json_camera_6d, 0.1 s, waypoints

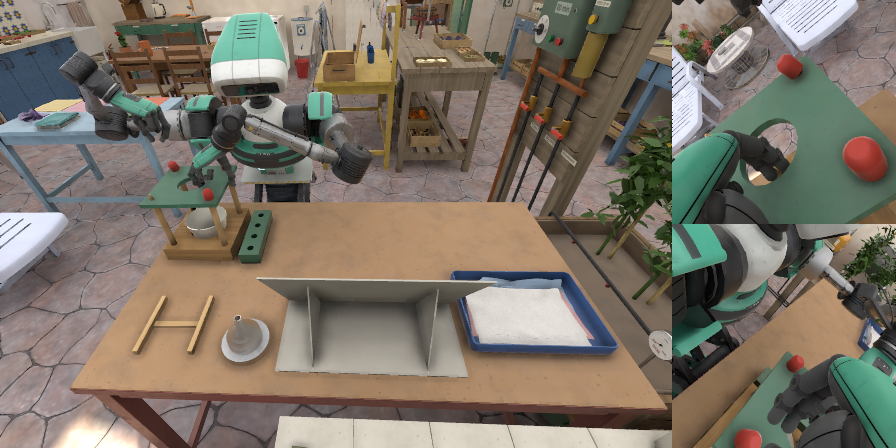R -523 -254 923, 3 77 64, 99 -13 10, 14, tips 15 32 125, 23 61 125, 6 62 126, -10 40 66, -22 39 60. L -349 -121 925, 3 77 64, 100 -1 -4, 78, tips 15 0 124, 24 -93 126, 6 -93 126, -10 -40 66, -21 -39 59. Base. Camera 696, -3 -77 -63
{"right": {"position": [-0.523, -0.254, 0.923], "rotation": [-0.160, -0.631, 0.759, 0.987, -0.126, 0.103], "gripper": 0.014, "thumb": [0.015, 0.032, 0.125], "index": [0.023, 0.061, 0.125], "middle": [0.006, 0.062, 0.126], "ring": [-0.010, 0.040, 0.066], "little": [-0.022, 0.039, 0.060]}, "left": {"position": [-0.349, -0.121, 0.925], "rotation": [0.021, -0.643, 0.766, 0.999, -0.010, -0.036], "gripper": 0.078, "thumb": [0.015, 0.000, 0.124], "index": [0.024, -0.093, 0.126], "middle": [0.006, -0.093, 0.126], "ring": [-0.010, -0.040, 0.066], "little": [-0.021, -0.039, 0.059]}, "base": [0.000, 0.000, 0.000]}

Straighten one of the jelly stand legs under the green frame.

{"right": {"position": [-0.523, -0.254, 0.923], "rotation": [-0.160, -0.631, 0.759, 0.986, -0.138, 0.094], "gripper": 0.014, "thumb": [0.015, 0.032, 0.124], "index": [0.023, 0.061, 0.125], "middle": [0.007, 0.061, 0.125], "ring": [-0.010, 0.040, 0.066], "little": [-0.021, 0.039, 0.059]}, "left": {"position": [-0.349, -0.121, 0.925], "rotation": [0.030, -0.637, 0.771, 0.999, -0.003, -0.041], "gripper": 0.078, "thumb": [0.015, 0.000, 0.124], "index": [0.024, -0.093, 0.125], "middle": [0.006, -0.093, 0.126], "ring": [-0.010, -0.041, 0.066], "little": [-0.021, -0.040, 0.060]}, "base": [-0.001, 0.000, 0.000]}
